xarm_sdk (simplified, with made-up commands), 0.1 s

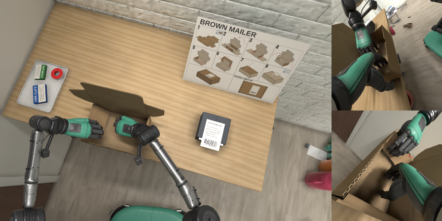R 621 111 869, 25 0 -97, 11 99 2, 46, tips 14 16 124, 21 79 125, 4 77 125, -13 77 122, -27 79 110. L 576 268 895, 4 -1 -100, -4 100 -1, 64, tips 15 -10 124, 21 -87 125, 4 -91 125, -13 -91 122, -28 -82 109. Base. Camera 455 -64 1874, 25 2 -97, 9 -100 0
right.set_servo_cartesian([621.2, 111.1, 868.5, 178.5, 14.7, 173.1])
right.set_gripper_position(411)
right.move_thumb(14.5, 16.4, 124.4)
right.move_index(21.2, 78.7, 125.3)
right.move_middle(4.3, 76.9, 125.3)
right.move_ring(-12.7, 77.3, 121.7)
right.move_little(-27.1, 79.1, 109.6)
left.set_servo_cartesian([576.5, 267.6, 894.9, -179.2, 2.1, -177.6])
left.set_gripper_position(571)
left.move_thumb(14.7, -9.8, 124.1)
left.move_index(21.0, -87.3, 125.5)
left.move_middle(4.0, -91.2, 125.2)
left.move_ring(-12.6, -91.5, 121.9)
left.move_little(-27.8, -82.2, 109.0)
base.move(0.0, 0.0, 0.0)

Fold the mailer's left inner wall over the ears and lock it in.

right.set_servo_cartesian([621.3, 109.3, 853.7, 178.4, 14.1, 173.0])
right.set_gripper_position(425)
right.move_thumb(21.5, 16.9, 125.4)
right.move_index(21.2, 80.7, 126.3)
right.move_middle(4.3, 77.3, 125.3)
right.move_ring(-12.6, 77.0, 121.7)
right.move_little(-27.1, 79.2, 109.6)
left.set_servo_cartesian([585.2, 263.4, 889.6, -179.2, 2.6, -179.7])
left.set_gripper_position(533)
left.move_thumb(14.7, -13.2, 124.1)
left.move_index(21.0, -88.3, 125.5)
left.move_middle(3.8, -92.1, 125.3)
left.move_ring(-12.6, -91.4, 122.0)
left.move_little(-27.8, -76.2, 109.0)
base.move(0.1, 0.0, 0.0)
